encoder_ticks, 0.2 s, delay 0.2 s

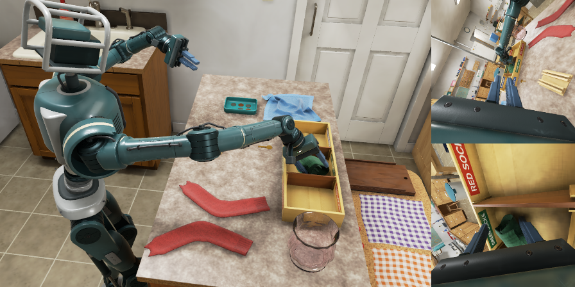R joints 105 31 -124 54 -97 53 150, 719 -374 49, 54 -31 -79, -68 39 -62, 65. L joints 80 52 -52 122 94 -43 112, 444 44 286, 42 -88 -24, -32 10 -94, 13. Torso joints 474. Base. Camera 37 -1117 900, 31 72 -62, 92 -38 1
3244,2399,632,2658,949,2656,3756,65,2959,2645,1461,3433,3114,1559,3317,13,474,0,0,2048

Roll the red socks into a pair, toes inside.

3265,2427,661,2717,913,2693,3781,75,2973,2651,1446,3432,3121,1568,3316,13,473,0,0,2048
